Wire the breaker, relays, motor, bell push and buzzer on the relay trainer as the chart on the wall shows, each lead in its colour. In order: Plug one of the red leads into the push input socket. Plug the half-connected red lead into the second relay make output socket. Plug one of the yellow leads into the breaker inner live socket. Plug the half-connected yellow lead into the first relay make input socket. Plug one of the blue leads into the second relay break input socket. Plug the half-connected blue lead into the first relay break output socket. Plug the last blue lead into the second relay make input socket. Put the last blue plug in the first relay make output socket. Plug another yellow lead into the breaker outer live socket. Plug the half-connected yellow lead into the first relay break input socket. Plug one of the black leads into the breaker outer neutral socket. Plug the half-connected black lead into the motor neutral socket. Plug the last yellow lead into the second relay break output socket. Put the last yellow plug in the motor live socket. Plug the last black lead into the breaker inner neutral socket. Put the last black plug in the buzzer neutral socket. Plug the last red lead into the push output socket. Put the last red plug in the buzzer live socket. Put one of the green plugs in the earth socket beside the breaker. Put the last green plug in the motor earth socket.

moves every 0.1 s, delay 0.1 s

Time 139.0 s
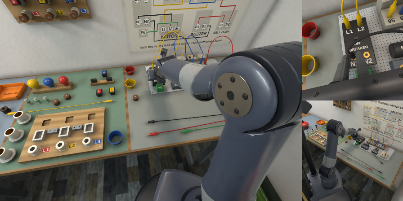C552 R504624385485578561597500524017e534533281 E520552

R502494496
R503489493
R505482490499499500500
R508477488498498500500
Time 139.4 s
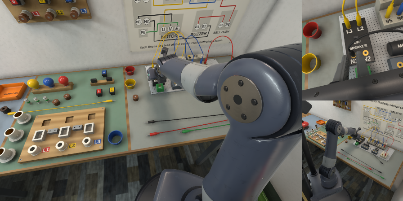C552 R505622384485578561597500524017e535532279 E520552

R514476488495496499500
R522478490491493497500
R529482492487490495500
R535488493484488494500
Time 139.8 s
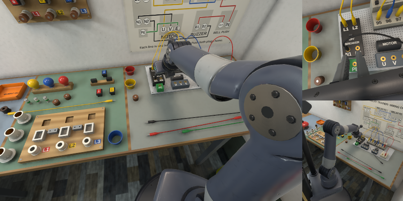C552 R511612379483583554595500530017e539529272 E520552

R539495494483486493500
R541500494482485491500
R541504494482485490500
R540507495483485489500
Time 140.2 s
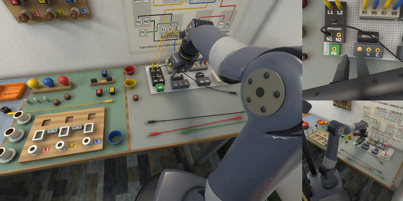C552 R529609376485596524586500552017e543531278 E520552

R540507495484486488500
R541507495485486487500
R541507495486485486517
R540506495487485485500
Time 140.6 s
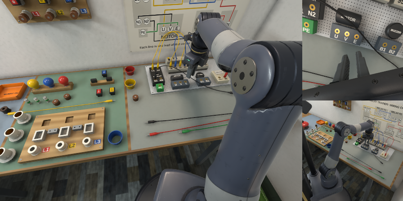C552 R547612374500600499572500569017e545536290 E520552

R541506495487486484500
R541506495488486484500
R540506495489485483500
R539506495490485482500
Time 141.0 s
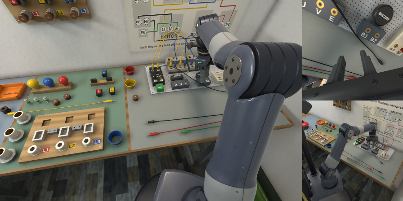C552 R565615372526595483555500584034e547541299 E520552

R539506496491485482500
R539507496492485482500
R538507495494486482500
R537508495495486482500
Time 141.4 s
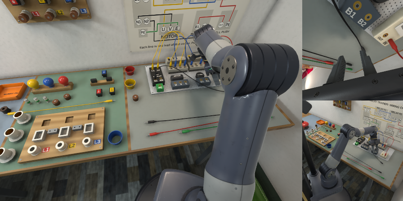C552 R582618371554582480534500594034e547544302 E520552

R533509496496487484500
R526510497497490487500
R517508498499493491500
R510506498500496495500
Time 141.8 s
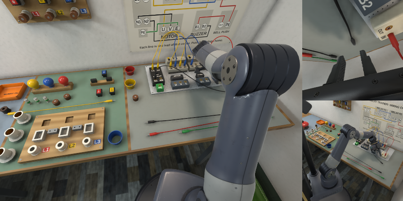C552 R595622370573567486518501598034e548544302 E520552

R504503498500498497500
R502501499
hold
R500500499
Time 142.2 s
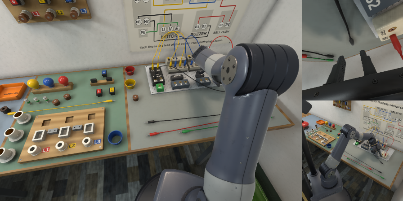C552 R597624369576564488515500599034e548544303 E520552

hold
R501501499500501501482
R504503499
R509507499500501500500
R513511498500502500500
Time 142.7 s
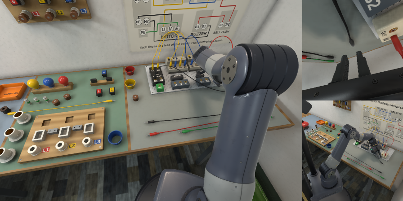C552 R597625369575564488516500599020e548545303 E520552

R515514498501503500500
R515516498
R512515498500501500500
R508512498500501500500
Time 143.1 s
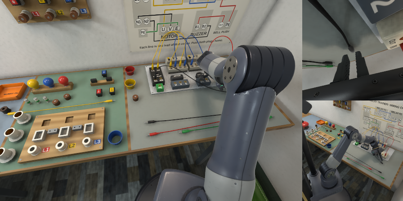C552 R604632369575564485519500598016e551547306 E520552

R504509499
R502506499
R501504499
hold
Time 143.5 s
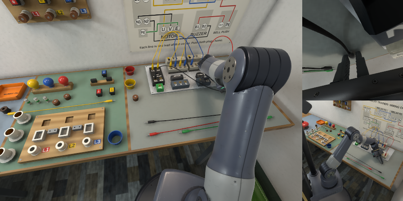C552 R606635369575564485520500598016e553549309 E520552

hold
R500502499500500500484
hold
hold
hold
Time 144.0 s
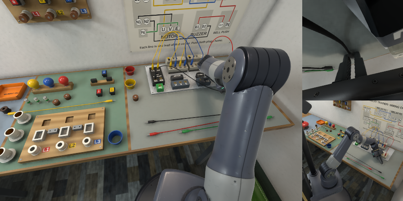C552 R605635369575564484520500598010e553549309 E520552

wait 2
R500498500
R500493501
R499483500501501502500
R498473499501503504500
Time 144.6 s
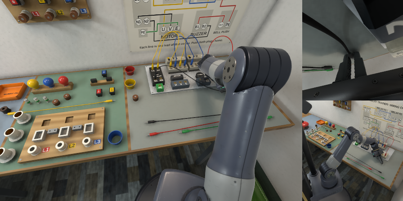C552 R605634369575564485520500598010e552549308 E520552

R497462499502507508500
R497455499503510511500
R497450499505512514500
R496447499506514517500
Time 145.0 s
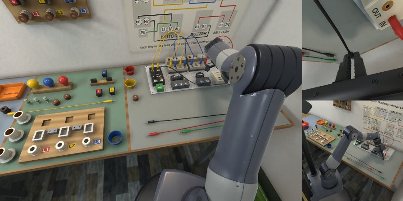C552 R604622369568571481527500596010e553545303 E520552

R493445499508515518500
R491447499509515518500
R489452500510514517500
R487459501511513517500
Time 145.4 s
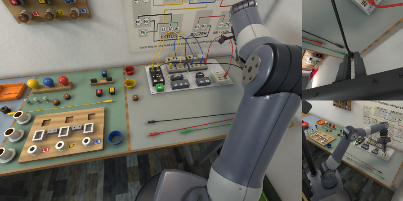C552 R601596369540589478549499587010e558543300 E520552

R484465501512512517500
R481470502513511517500
R473476504513511515500
R465482505511513513500
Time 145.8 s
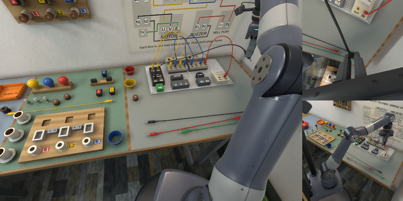C552 R595581370515598488563499577010e561542298 E520552

R457491506510514510500
R452501507509515508500
R450513507510516507500
R453524507512516508500
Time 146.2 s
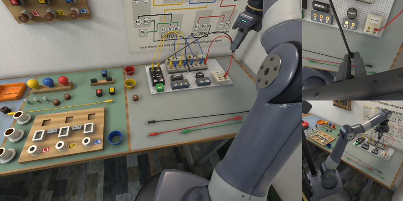C552 R575576373496600506580500561010e556537290 E520552

R456531507515516508500
R460536507517515508500
R462541506518515508500
R465543506518515507500
